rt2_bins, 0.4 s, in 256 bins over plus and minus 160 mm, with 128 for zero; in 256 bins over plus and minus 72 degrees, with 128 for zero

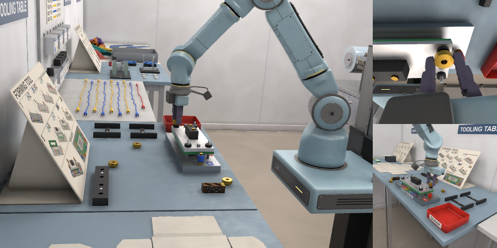R 512 -129 91, 0 0 -100, 23 -97 0, 26. Base. Camera 748 1255 480, -18 -94 -27, -98 17 7

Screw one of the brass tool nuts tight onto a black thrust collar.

0 137 125 128 128 128 42 255 128 128 128
